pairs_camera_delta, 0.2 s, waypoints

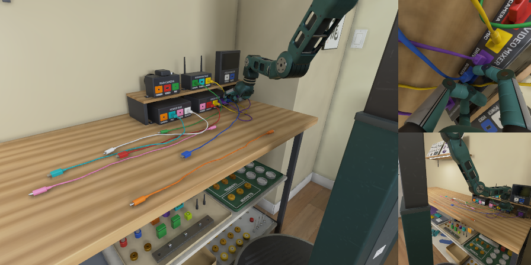R 165 -170 1172, -51 39 77, -47 -87 14, 39, tips 0 30 107, 23 14 150, -23 13 149. Base. Camera 370, 1 -91 -42

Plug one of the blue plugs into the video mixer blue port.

position x=+1 y=-1 z=-1 grip=+4 thumb thumb_x=+0 thumb_y=+0 thumb_z=+0 index index_x=+1 index_y=+1 index_z=+2 middle middle_x=-1 middle_y=+1 middle_z=+2 | base forward=+0 left=+0 turn_left=+0.0
